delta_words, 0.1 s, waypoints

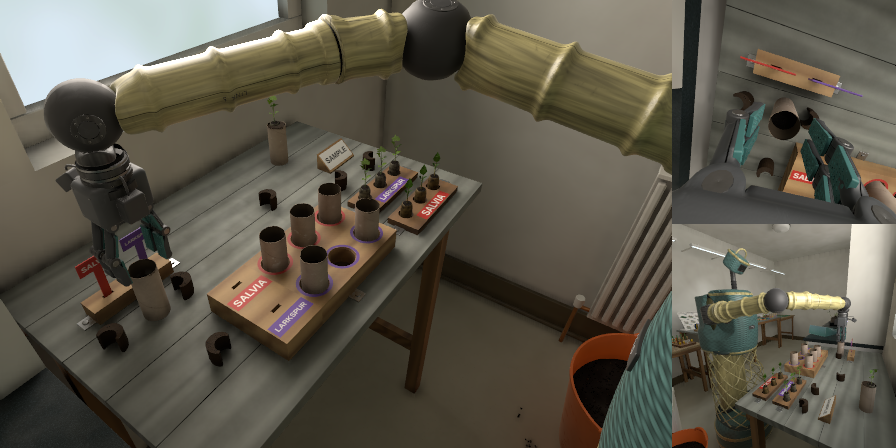R -303 478 519, 0 100 0, 58 0 81, 60. Camera 1451, 0 62 78, 100 0 0

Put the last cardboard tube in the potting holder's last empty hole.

R down 23 tipaway 0
